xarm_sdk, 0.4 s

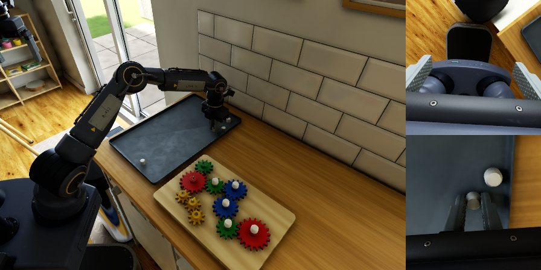R 427 -654 931, 0 0 -100, -71 -71 0, 20. L 378 -16 1286, 0 0 -100, 0 -100 0, 110. Base. Camera -381 -611 1627, 74 1 -67, -1 -100 -2
right.set_servo_cartesian([427.0, -654.0, 930.6, -179.7, 0.0, -45.0])
right.set_gripper_position(155)
left.set_servo_cartesian([377.8, -16.2, 1286.4, -179.9, 0.1, 0.0])
left.set_gripper_position(850)
base.move(0.0, 0.0, 0.0)

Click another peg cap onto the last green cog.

right.set_servo_cartesian([419.9, -652.6, 970.6, -179.7, 0.0, -45.0])
right.set_gripper_position(0)
left.set_servo_cartesian([377.9, -16.1, 1286.4, -180.0, 0.0, 0.0])
base.move(0.1, 0.0, 0.0)
